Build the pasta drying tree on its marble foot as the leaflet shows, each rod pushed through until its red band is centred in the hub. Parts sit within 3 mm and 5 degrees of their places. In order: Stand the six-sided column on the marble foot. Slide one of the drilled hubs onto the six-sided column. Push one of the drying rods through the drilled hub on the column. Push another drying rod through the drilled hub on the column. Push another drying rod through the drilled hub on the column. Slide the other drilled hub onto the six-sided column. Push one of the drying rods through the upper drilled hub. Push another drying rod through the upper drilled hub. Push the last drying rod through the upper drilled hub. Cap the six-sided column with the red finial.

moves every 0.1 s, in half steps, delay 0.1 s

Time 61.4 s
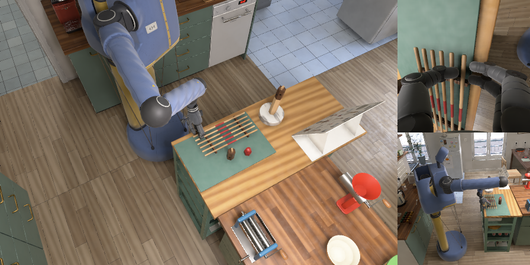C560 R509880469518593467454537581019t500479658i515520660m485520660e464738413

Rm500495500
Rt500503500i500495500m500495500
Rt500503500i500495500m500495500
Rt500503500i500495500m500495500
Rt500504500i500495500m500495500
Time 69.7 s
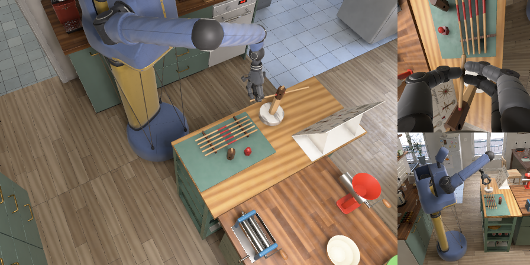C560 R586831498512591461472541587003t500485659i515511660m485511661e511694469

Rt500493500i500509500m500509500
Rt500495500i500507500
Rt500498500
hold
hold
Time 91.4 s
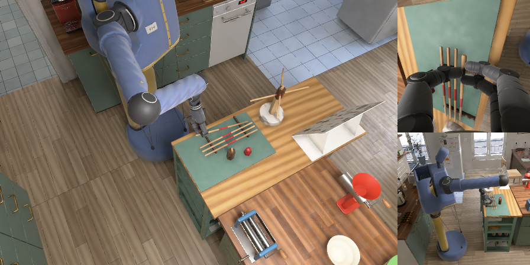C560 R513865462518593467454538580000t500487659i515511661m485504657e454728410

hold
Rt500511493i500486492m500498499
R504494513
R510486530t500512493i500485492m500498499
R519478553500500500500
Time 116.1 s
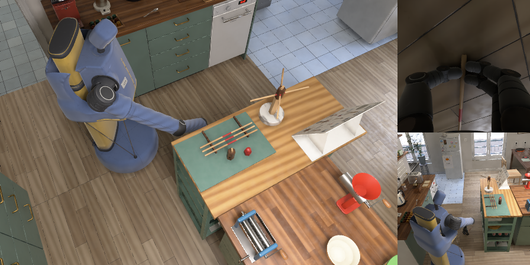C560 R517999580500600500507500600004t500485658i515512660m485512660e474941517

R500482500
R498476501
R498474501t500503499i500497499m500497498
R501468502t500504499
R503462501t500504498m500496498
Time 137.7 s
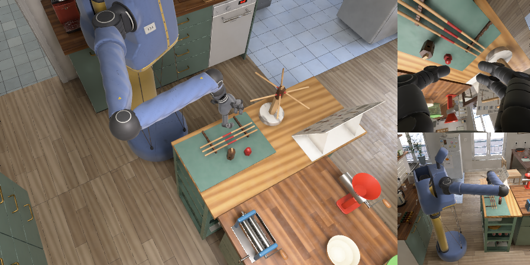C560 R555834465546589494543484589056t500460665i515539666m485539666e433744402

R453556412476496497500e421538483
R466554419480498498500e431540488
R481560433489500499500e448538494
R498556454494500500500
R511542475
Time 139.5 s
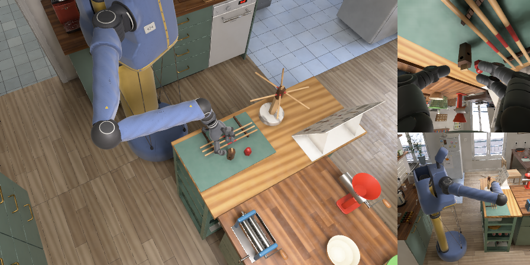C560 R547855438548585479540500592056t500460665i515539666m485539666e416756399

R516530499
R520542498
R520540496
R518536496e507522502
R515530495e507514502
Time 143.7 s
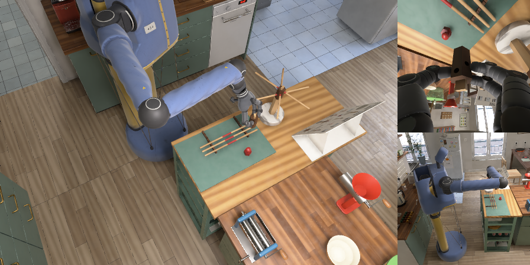C560 R583826465547585475550498587032t500467659i515522660m485522659e464737414

R562418568500510500500e581450558
R563422572500510500500e581452564
R566424575500508500500e578454567
R567434577502508499500e576452574
R567440579501510497500e570416587
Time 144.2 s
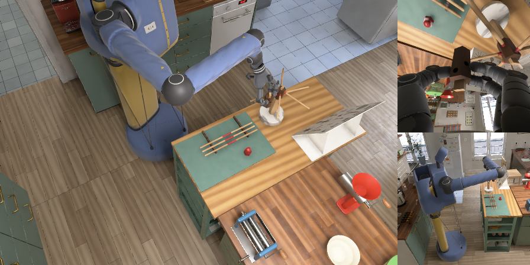C560 R600805483544585473557497582032t500466660i515521659m485521659e486723431

R565446580499508498500e559382601
R563456580499506498500e552378609
R563468579e544394612
R549494562502502499500e536430593
R534518542e531480557
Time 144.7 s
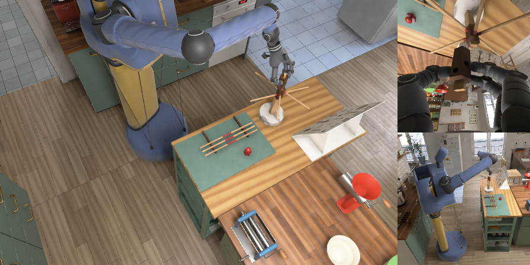C560 R618793504543585470563496578032t500466660i515521659m485521659e503694459

R517532520e521514521
R504532505
R498520501
R497504503499500498500
hold
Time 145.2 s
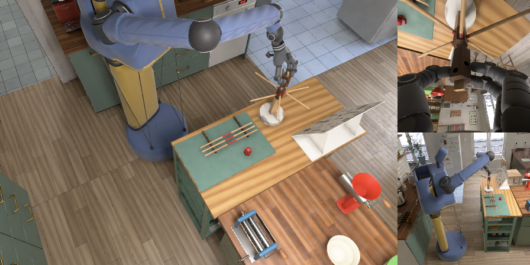C560 R623800509543585470563495577032t500466660i515521659m485521659e508693467

hold
hold
hold
hold
hold
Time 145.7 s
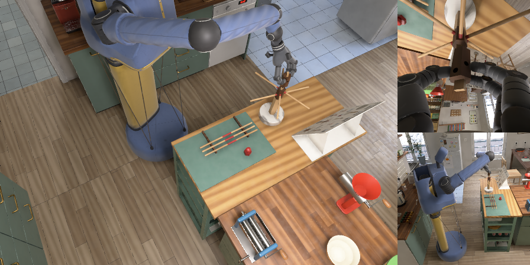C560 R623800509543585470563495577032t500466660i515521659m485521659e508693467

hold
R497496503
hold
hold
hold
R499500503499500503500
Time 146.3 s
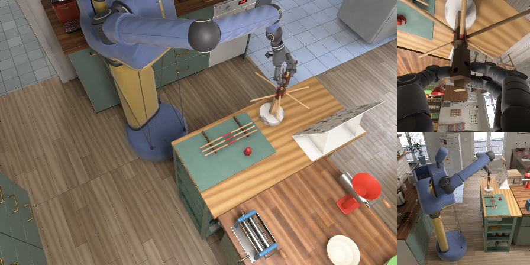C560 R622800509543585470563495577032t500466660i515521659m485521659e507693467

R501500502497502505500
R501502502497504505500
R501502502496504506500
R498504501496504506500i500492495
R501504502
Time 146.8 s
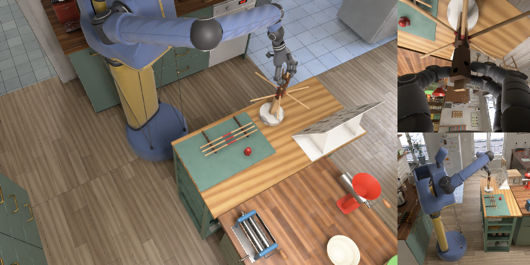C560 R622801508539586468565499576032t500466660i515521659m485521659e510693470

R499506503
hold
R499502503
R499504503
R499506504
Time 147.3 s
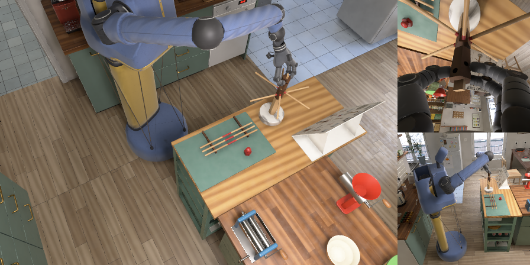C560 R623802508538586466566500575032t500466661i515520658m485521659e511694471

R499508504
R499508504
R499508503
R499506503
R499508503
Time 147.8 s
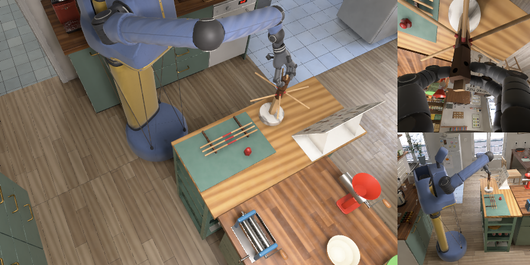C560 R623805508538586466566501575032t500466661i515520658m485520659e511696471

R499508504m500492495
R499508504
R499504504
hold
R499500503
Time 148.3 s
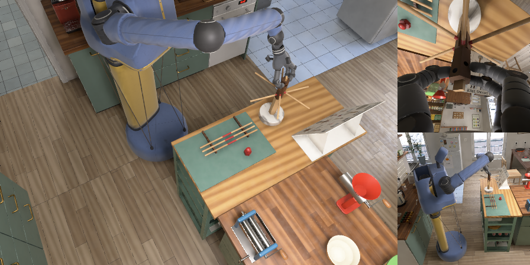C560 R623807508538586466566501575032t500466661i515520658m485520658e512697471

R499502503
hold
R499498504
hold
hold
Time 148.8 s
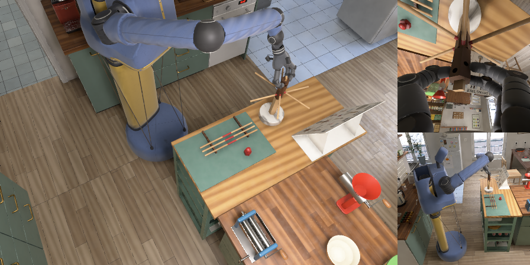C560 R622807508538586466566501575032t500466661i515520658m485520657e512697471

R499498503
hold
hold
Rt500505499i500496499m500496499
Rt500500499i500499500m500499500
Rt500499502i500501500m500501500
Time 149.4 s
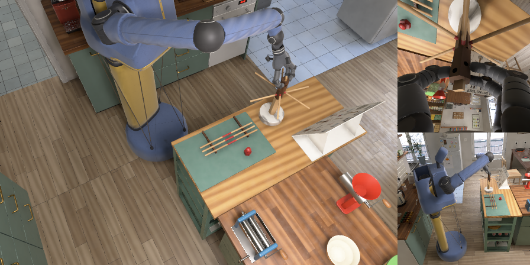C560 R622807508538586466566501575033t500465661i515520658m485520658e512697471

Rt500498505i500503500m500503500
Rt500497507i500504500m500504500
Rt500493509i500511500m500511500
Rt500495505i500513504m500513504
Rt500499498
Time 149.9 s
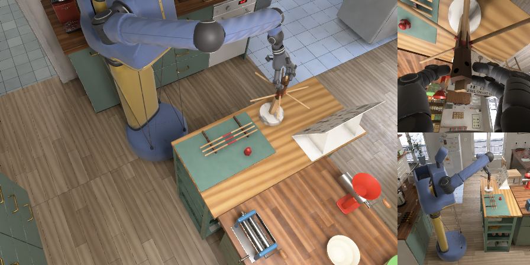C560 R622807508538586466566501575047t500458670i515528659m485528658e512697470

Rt500504493i500506504m500506504
Rt500503493
R496488508t500503495
R490472514t500501497e496480508
R483458518e488450521
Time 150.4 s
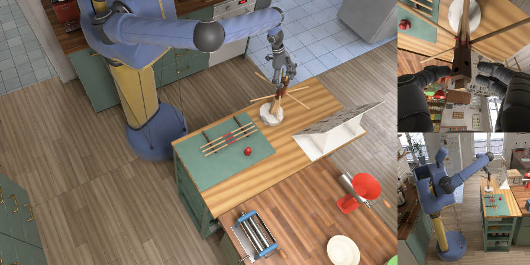C560 R622806509538586466566500575052t500462663i515536663m485537663e512697470

R478448524e484444522
R470446524t500508497i500492497m500491497e482456508
R459450515501498502500t500512497i500488497m500488497e477458499
R440472502499496504500e463444497
R419496484496492506500m500494499e456452480
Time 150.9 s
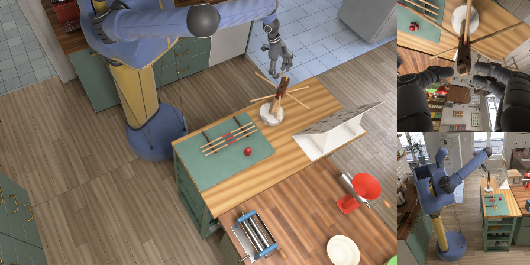C560 R613794513538586467565501576035t500471659i515528661m485528661e506683474

R404520470495486510500t500506500i500494500m500495500e455476458
R401536460492478515500t500504500i500495500m500495500e457496444
R404548455489472518500t500502500e461506443
R410554453490470520500t500499500i500499500m500499500e464510446
R412558455488470521500t500500499i500497499m500498499
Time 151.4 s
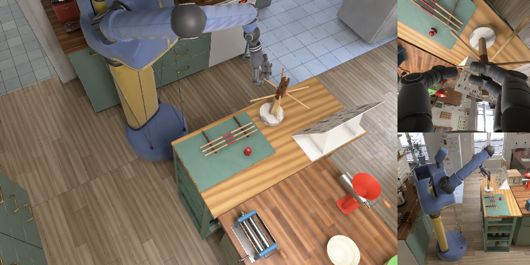C560 R588802503535587467549513586021t500477659i515521660m485521660e494675464

R412558455488468521500t500502500i500499500m500499500e469536434
R413560452490468520500t500502499i500498499m500498499e465540431
R416562447490468520500t500502500i500501500m500500501
R418562448490468520500
R419564450490468520500
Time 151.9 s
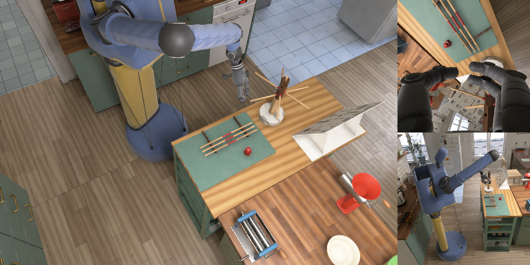C560 R565819488529590467517529594019t500478658i515520660m485520660e484681448

R419562450489468518500e465530450
R417562451489468518500e464528453
R415560451492468520500m500500499e459532450
R413560452492468520500e456536449
R413558452492468520500e454536449
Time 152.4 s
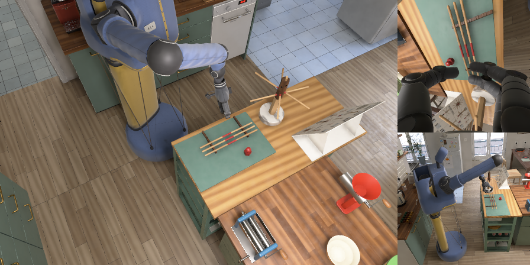C560 R543836474524592467482537591019t500479658i515520660m485520660e474689435

R414560454493470519500e453540450
R416564453495474516500e450546449
R420568452495478512500e451552451
R434570456496486508500e446574442
R452570463497492505500e439606433
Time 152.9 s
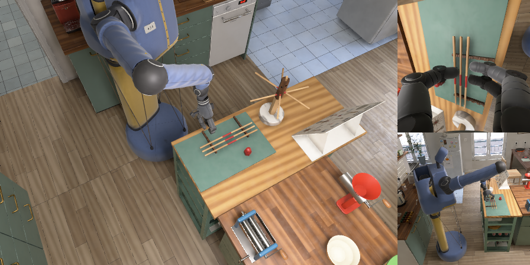C560 R520854460519593468455537581019t500479658i515520660m485520660e462699422

R474562471e443614440
R491548480e454598456
R501528491e473568475
R503510501e486534488
hold
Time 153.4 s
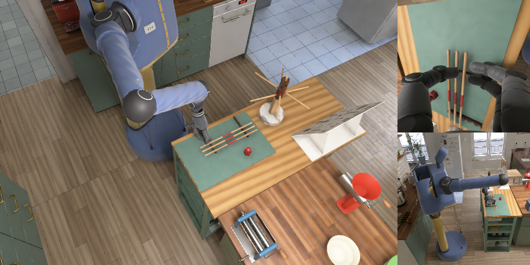C560 R516868454518593468453537580019t500479658i515520660m485520660e451723410

hold
hold
hold
hold
hold
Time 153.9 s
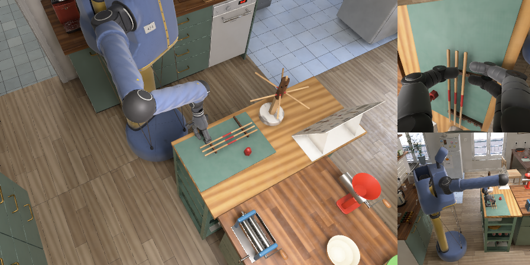C560 R516868454518593468453537580019t500479658i515520660m485520660e450724410

hold
hold
R503510503e486536488
R507524502e482564483
R508534498500502500500
R507534496
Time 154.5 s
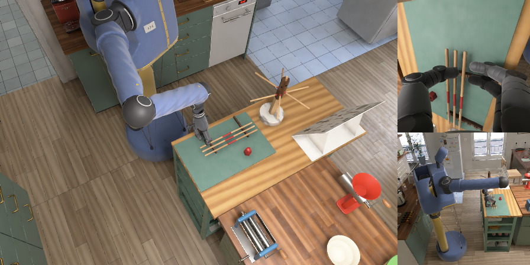C560 R517871454518593468453537580019t500479658i515520660m485520660e449730408

R507528496
R505524496
R505520496e485532492
R503516495e482534491
R499510498e485526492
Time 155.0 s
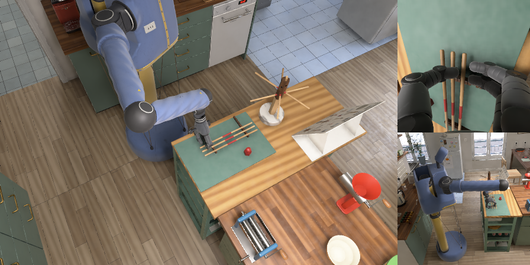C560 R519879452518593468454537581019t500479658i515520660m485520660e449738408

hold
hold
hold
Rt500504500i500495500m500495500
hold
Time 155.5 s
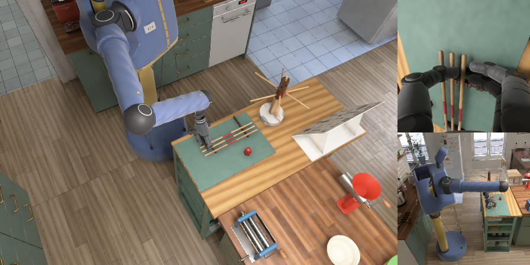C560 R519880452518593468454537581019t500479658i515520660m485520660e448741407

Rt500504500i500495500
Rt500503500i500495500m500495500
Rt500503500i500495500m500495500
Rt500503500i500495500
Rt500504500i500495500m500495500
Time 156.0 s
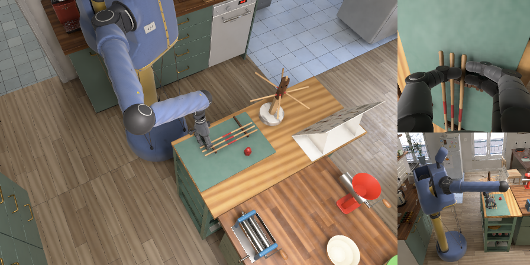C560 R519880452518593468454537581005t500485658i515512660m485512660e448741407

Rt500499500i500498500m500495500
Rt500501499i500498499m500499499
Rt500503497i500498498m500499498
Rt500505498i500497499m500499499
Ri500497499m500498499
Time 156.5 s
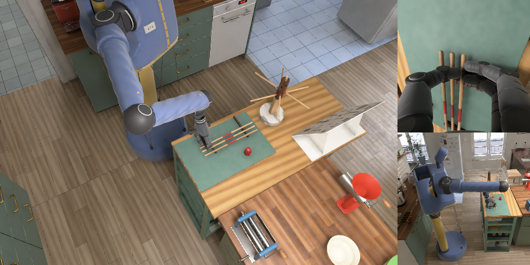C560 R519880452518593468454537581003t500485658i515510660m485510659e448741407

R499488504t500505498
R497474505i500496498m500497499
R495458512t500506497i500495498m500496498
R490444522
R488442527e499464503
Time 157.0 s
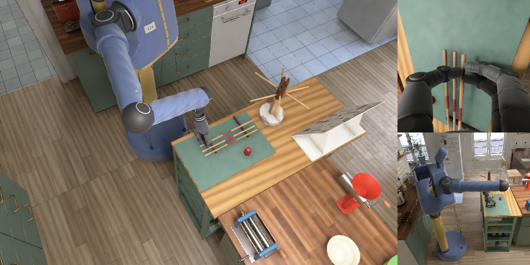C560 R518874453518593468454537581003t500486659i515510660m485511660e447738407

R489448525t500507496i500494497m500495498e502462506
R491464518e496478501
R497484509t500508495i500493496m500494497e493494498
hold
R499500503t500509494i500492496m500493496
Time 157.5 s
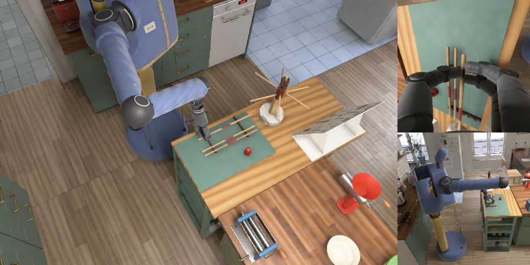C560 R516865457518593468454537581002t500486659i515510661m485511660e448730408

hold
hold
Rt500511493i500491495m500492495
hold
hold
R512482498t500512492i500490494m500491495
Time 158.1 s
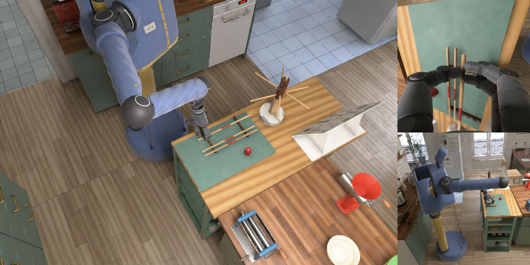C560 R516865457518593468454537581002t500486659i515510661m485510660e448730408

R526464490499498498500
R539444479499494498500
R548430468497490499500
R550420453497486497500e451456492
R548414441496484495500e436456489
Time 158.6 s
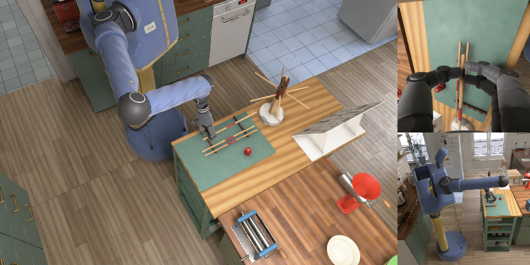C560 R524855452520592468451538578002t500486659i515510660m485510660e445723408

R548410432496482495500e429464487
R548410439496482495500e438470490
R557408456494482496500e461468498
R569406478494482494500e487468506
R576410501494484494500e511462513
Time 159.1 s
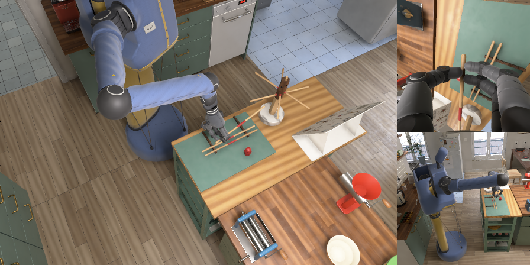C560 R538831436529590469440543568002t500486659i515510660m485510660e431712407

R576416516494486496500
R569432526495490497500
R558452532497494499500
R541472531499498498500
R525488526
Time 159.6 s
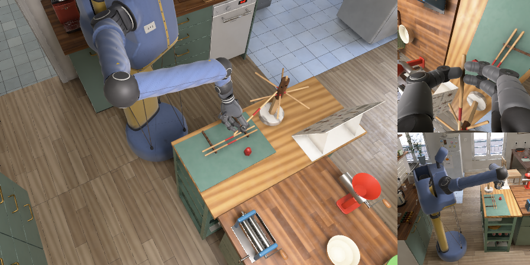C560 R557812439535588469434547559002t500486659i515510660m485510660e440702412

R512496517
hold
hold
R499498504
hold
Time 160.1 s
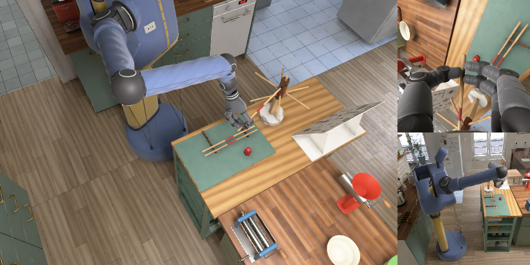C560 R560811442535588469434547559002t500486659i515510660m485510660e444701414

hold
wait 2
R501496504
R502498508t500513492i500490495m500490495
R506500511e508500504
R506500513
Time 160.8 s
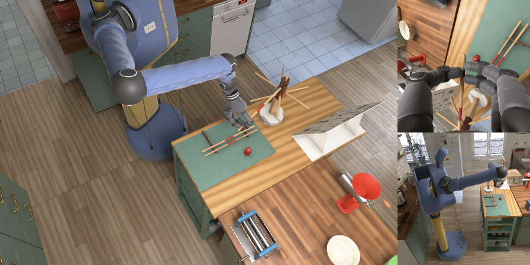C560 R561811443535588469434547559002t500486659i515510661m485510660e445701414

R506498513
R506496513
R507496510
R507498510
R506498513
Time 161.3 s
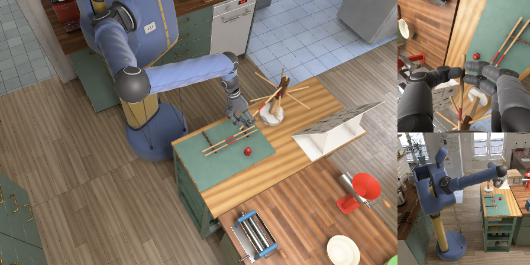C560 R563812445535588469435547559002t500486659i515510661m485510661e448700415

R506498513
R506498511
hold
hold
hold
